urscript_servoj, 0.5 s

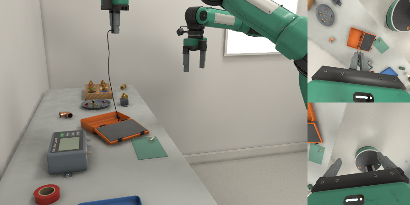R joints 99 3 -86 80 98 -96 77, 571 101 236, 0 0 -100, 0 -100 0, 110. L joints 121 -6 125 38 47 96 62, 766 366 392, 2 1 -100, -100 5 -2, 8. Torso joints 581. Camera -86 1134 441, 62 -73 -28, -76 -65 0
servoj([1.7285, 0.0569, -1.4973, 1.3929, 1.7090, -1.6790, 1.3503]) # right
rq_move(0) # right
servoj([2.1198, -0.1066, 2.1820, 0.6579, 0.8284, 1.6801, 1.0884]) # left
rq_move(237) # left
set_torso([0.581])

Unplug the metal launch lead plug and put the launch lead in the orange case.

servoj([2.0915, 0.0433, 2.1631, 0.6510, 0.8011, 1.5992, 0.6572]) # left
rq_move(255) # left
